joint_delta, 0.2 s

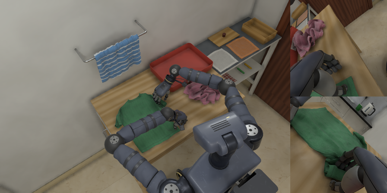R joints 80 31 -79 66 120 -73 -69, 598 -102 841, -1 10 -99, -12 99 11, 38, tips 15 20 124, 21 73 125, 4 74 125, -13 74 122, -27 76 109. L joints 95 19 -98 111 88 -51 8, 392 -80 842, -1 10 -99, -8 99 10, 40, tips 15 -19 124, 21 -75 125, 4 -74 125, -12 -75 122, -28 -77 109. Torso joints 563. Base. Camera -118 374 2099, 52 -26 -81, -54 -84 -8

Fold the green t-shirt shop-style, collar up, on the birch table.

R493498500496497503495499t500503500i500498500m500499500r500495500l500495500 L493501495501490505501494t500495499i500503499m500503499r500503500l500503500 B500500500
